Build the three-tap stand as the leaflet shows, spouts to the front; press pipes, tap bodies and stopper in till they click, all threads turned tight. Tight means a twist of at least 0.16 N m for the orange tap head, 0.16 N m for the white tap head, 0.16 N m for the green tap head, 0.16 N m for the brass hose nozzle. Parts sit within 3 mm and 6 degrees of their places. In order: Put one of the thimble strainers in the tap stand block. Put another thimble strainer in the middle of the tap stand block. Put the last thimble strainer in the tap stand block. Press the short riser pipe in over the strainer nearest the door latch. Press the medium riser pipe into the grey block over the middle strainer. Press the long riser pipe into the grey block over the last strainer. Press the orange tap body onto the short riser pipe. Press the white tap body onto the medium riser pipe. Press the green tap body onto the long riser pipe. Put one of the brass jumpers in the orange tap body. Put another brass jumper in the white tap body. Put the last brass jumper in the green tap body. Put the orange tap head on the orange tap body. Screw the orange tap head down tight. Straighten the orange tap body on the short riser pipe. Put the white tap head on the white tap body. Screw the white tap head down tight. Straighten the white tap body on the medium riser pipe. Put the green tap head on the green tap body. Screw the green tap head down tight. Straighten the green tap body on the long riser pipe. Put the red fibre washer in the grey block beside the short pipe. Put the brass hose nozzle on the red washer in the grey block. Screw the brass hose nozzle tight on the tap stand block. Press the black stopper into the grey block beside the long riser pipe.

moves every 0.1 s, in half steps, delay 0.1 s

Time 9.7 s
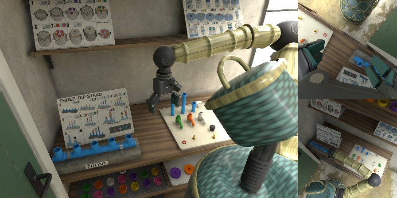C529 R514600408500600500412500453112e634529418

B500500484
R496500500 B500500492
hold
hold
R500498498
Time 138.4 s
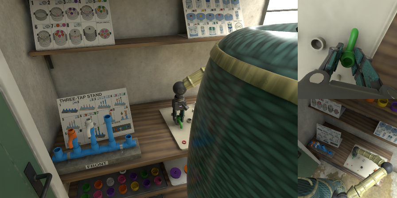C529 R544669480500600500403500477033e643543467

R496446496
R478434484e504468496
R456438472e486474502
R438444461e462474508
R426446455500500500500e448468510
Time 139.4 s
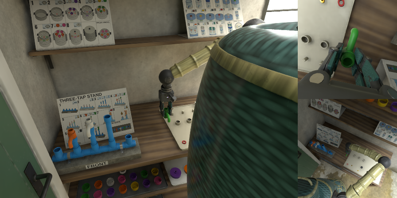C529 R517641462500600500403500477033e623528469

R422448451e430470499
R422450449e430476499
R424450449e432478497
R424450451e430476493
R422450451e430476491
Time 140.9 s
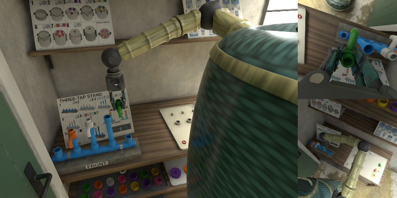C529 R457602423501600500403501477033e567510457

R448490466e448500478
R468508480e468508488
R486510492
hold
hold
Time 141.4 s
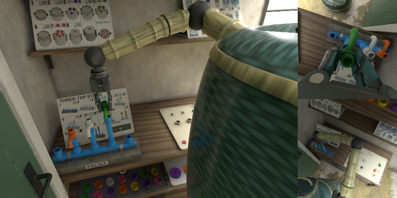C529 R444600415500600500403500477033e555510452

hold
R500514500498502500500
R500530502496504500500
R500532502496502500500
R500528500
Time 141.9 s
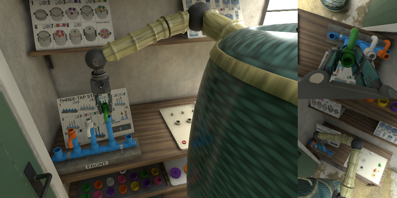C529 R445604415500600498402500479033e554512453

R500526498e498520506
R500526498
R500514500
hold
hold
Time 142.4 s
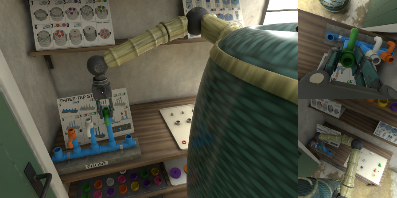C529 R445609415500600497402499478033e554515454

R500510500
R500516500
R500520500
R498524500
hold
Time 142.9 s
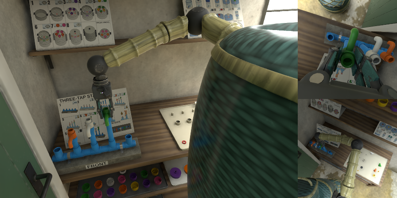C529 R445609415500600498402499478033e553515454

hold
R500518500
R500512500
hold
hold
R500512500500500500519
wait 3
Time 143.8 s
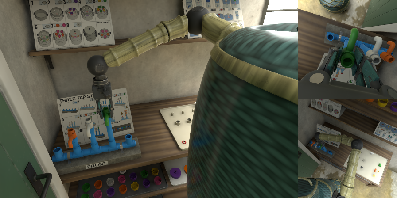C529 R445609415500600498402499478033e554515454

hold
R498504500
hold
hold
hold
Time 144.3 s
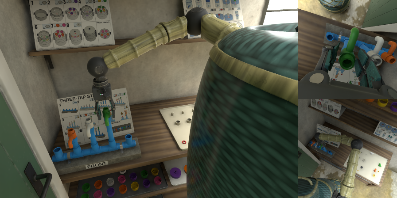C529 R445610415500600498402499478052e553515454

R500500500
hold
hold
hold
R500482500e504496500
R500460500e506486498
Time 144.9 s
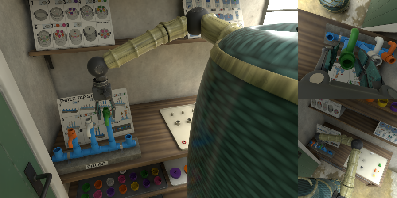C529 R445609415500600498402499478052e554515454

R500446498e510474496
R506442498e514470496
R530454504e534472506
R558468513500502500500e558476517
R584490519e578484525
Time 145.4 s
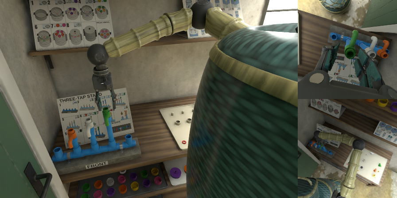C529 R451596416499600498402499479052e562507455

R600514521500502500476e588494529
R602530521500502498500e590502529
R600540519500504498500e584508525
R598544519e584512523
R598546519e584514521
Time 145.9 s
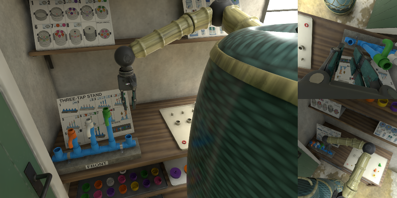C529 R478604422499600499402499481028e586508462

R598548519500502498500e582514517
R598548519e584518515
R596548519500502498500e588520513
R596548519500504500500e588522509
R598548519e586522503
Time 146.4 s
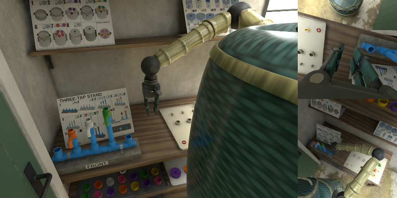C529 R502616427499600499401499483028e605512466

R598548519500502498500e588522501
R596546519500502498500e592528499
R594546519e592528495
R596548519502502498500e592526491
R598548519502502498500e592526485
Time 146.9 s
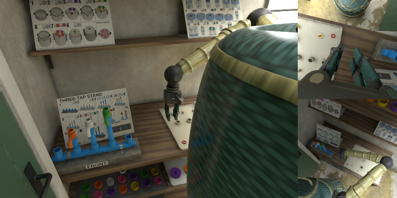C529 R531631433499600499401499485028e636520465

R596546519500502498500e594528481
R596546519500504498500e596530477
R596548519e596528473
R596548519502502500500e598532465
R596546519502502500500e598532459
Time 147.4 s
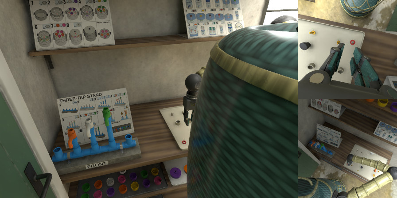C529 R558644439499600499401499488028e663529458

R598546519e592530455
R596546519500502498500e592532451
R594548519500504498500
R588548517
R576544515502502498500
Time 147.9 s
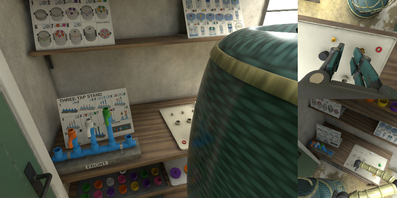C529 R584657444499600499401499490028e688538444

R554538511
R534530506
R516518502
hold
hold
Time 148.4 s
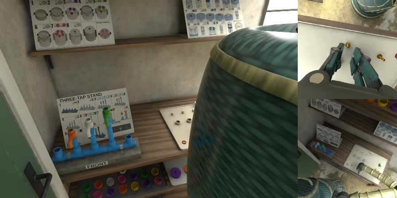C529 R593664446500600500400500490028e694541439

hold
R500516502
R502534504e494518508
R502538502e492516510
R500532500e492510510
R498518498
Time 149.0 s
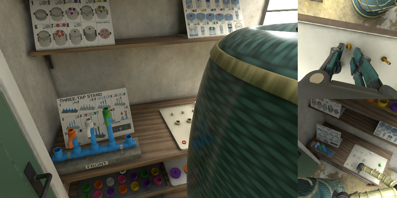C529 R593669446500600500400500490028e692543441

hold
hold
R500498500500500500472
hold
hold
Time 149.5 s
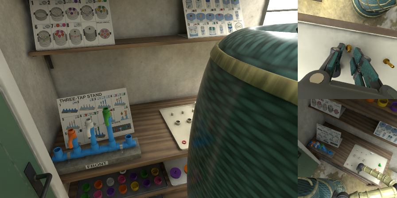C529 R593672446500600500400500490025e691544442

hold
hold
hold
R492478498
R478454496
R454438490
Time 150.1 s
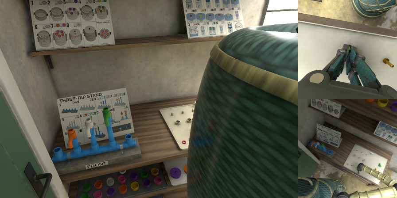C529 R592669446500600500400500490007e691542442

R428434485500498500500
R412438483e434470545
R404446483e420472551
R404450481500498500500e412470551
R404450481e412470545
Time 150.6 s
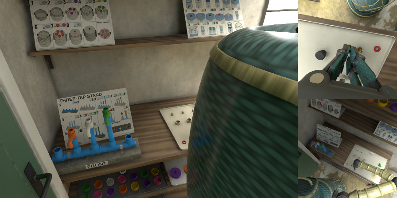C529 R571652442500600500401501489007e672533454

R402450481500498502500
R402450481
R404450481498498500500e408468533
R404450481e408472527
R402450481500498502500e406470521
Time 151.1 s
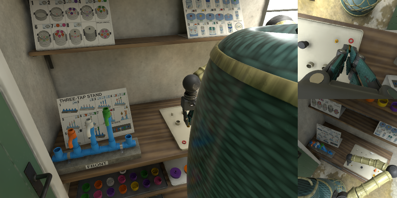C529 R545639437501600500401501488007e645524463

R402450481500498502500e410472517
R404450483e408472511
R404450481500498500500e410472509
R404450481500496500500e410474505
R404450481e412472501
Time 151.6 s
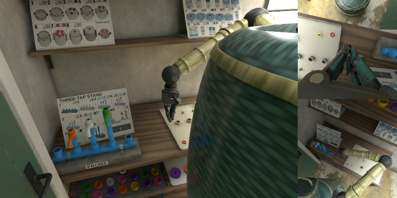C529 R518625431501600500401501486007e619516466

R404450481500498502500e412474495
R402450481500498502500e416476493
R404450481e416480491
R404450481500498500500e414480487
R404450481e418482485
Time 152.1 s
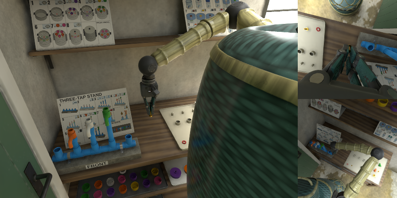C529 R495613427500600500401500484007e600511465

R404450481500498502500e418484481
R404450483500498502500e420482479
R404452481500498502500e420486477
R402454481e418490473
R400458481502498502500e416492469
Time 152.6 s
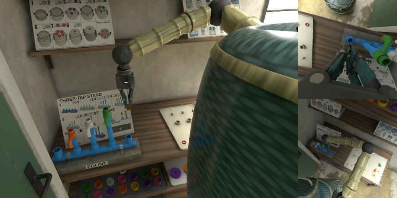C529 R466598421500600500402500482007e573506458

R398466479e412498467
R396478479500498500500e410504465
R396496479500496500500e406516463
R394514481e408528463
R398532481e408536461
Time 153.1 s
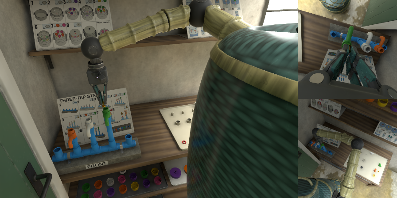C529 R437592416501600500402501480007e547509448

R402542481500498502500e412542459
R404550481e416548457
R406556483502498502500e418552453
R412558485e426554453
R424556487
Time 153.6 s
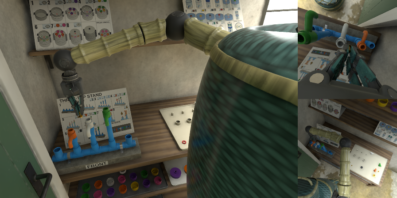C529 R413603411501600499402501478007e527519438

R446548489
R468536494502498504500
R486520500
R498506502500500502500
hold
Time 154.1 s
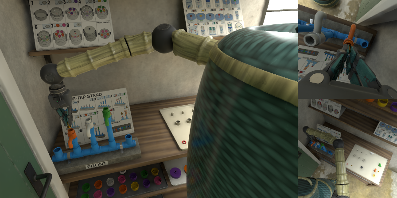C529 R400614408500600500403500477007e516529429

hold
hold
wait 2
R502500500
hold
hold
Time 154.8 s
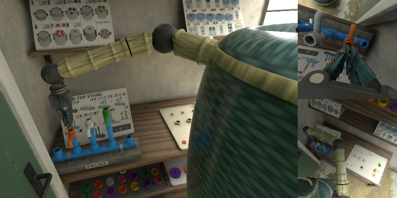C529 R400614408500600500403500478007e516529430

hold
R500512500
R500522500
R500524498e496520502
R500522500
R500522500
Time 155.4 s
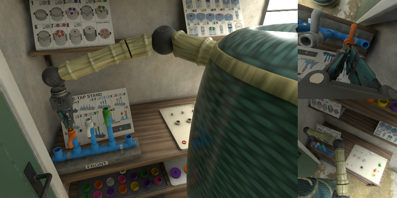C529 R400618408500600500403500478007e515531430

R500518500
hold
R500502500
hold
hold
R500500500500500500519
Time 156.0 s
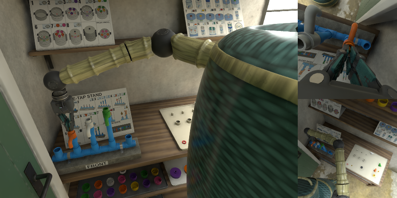C529 R400621408500600500403500478007e515533430

hold
hold
hold
hold
hold
R500482498
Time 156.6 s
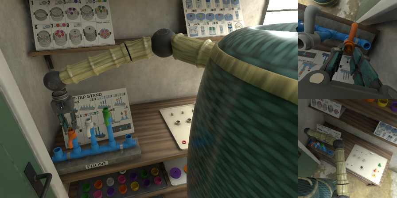C529 R400621409500600500403500478026e515533430

R504464500
R516450504e518470512
R534444506e532466524
R560442513e552454538
R582440519500500500503e574444551
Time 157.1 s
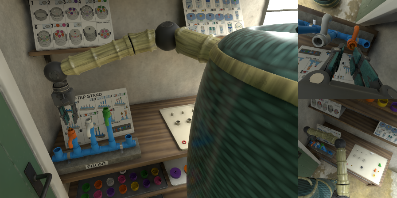C529 R405610409500600500403500478026e519527432

R594444521e584444553
R598450521e588452551
R602460523e590460549
R604472523e594468547
R608484523e594472543
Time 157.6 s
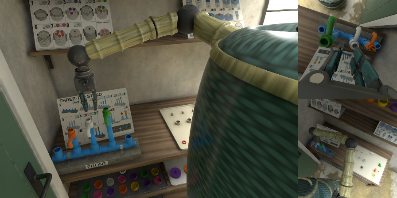C529 R434597416499600501403499478029e547511449

R610494525e596478539
R608506525e594486537
R606520523e592496535
R604532523e586504531
R602544523e586512529
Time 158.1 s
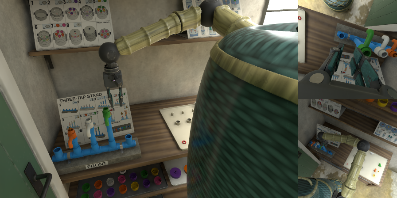C529 R463600423499600500403499478029e573507459

R598550521e582518527
R594556521e576520523
R592558519e576522521
R592558519e578524519
R592556521e576524515
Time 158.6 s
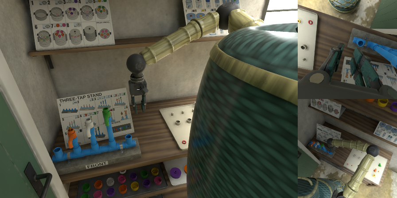C529 R486613428499600500403499478029e591512464

R592556521e580526513
R592558521e578528509
R592558519e580530507
R592556519e580528503
R592556521e578528499
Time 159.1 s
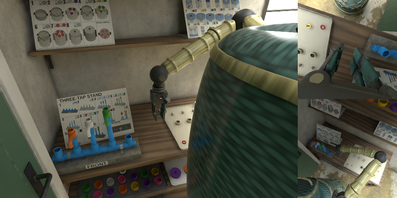C529 R511629434499600500403499478029e613519467

R592558521500498498500e580530497
R590558519e582532495
R592558519e582532491
R592556521e584530487
R590556521e582532483
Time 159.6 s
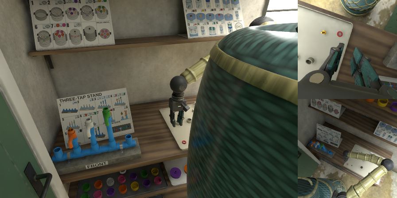C529 R537645439500600499403500477029e636528466

R590556519e580532479
R584556517e574528479
R572552515e562528481
R552544510
R532534506
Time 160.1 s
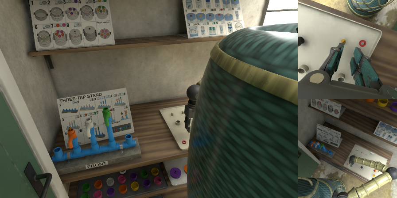C529 R559660444500600499403500477029e658536461

R514520504
hold
hold
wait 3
R498498498
R496498498
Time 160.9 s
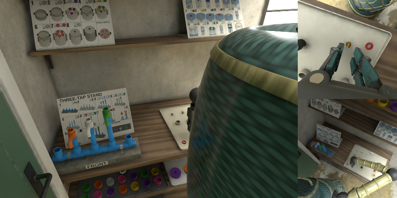C529 R562663445500600500403500477029e660538460

hold
hold
R500500500
R500502500
R502518500
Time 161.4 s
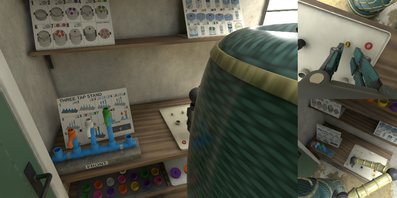C529 R561663445500600500403500477029e660538460

R504534498
R502538498
R500532498
R500518500502500500500
hold
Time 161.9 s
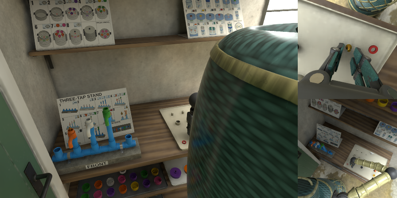C529 R562671445500600500403500477029e658542462

hold
R498500500500500500471
R498500500
hold
hold
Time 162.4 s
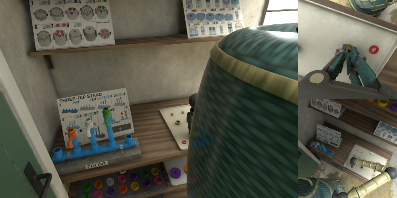C529 R562672445500600500403500477007e657542462

hold
hold
R490478496e504498498
R476456494e494486500
R452442488
R430436483
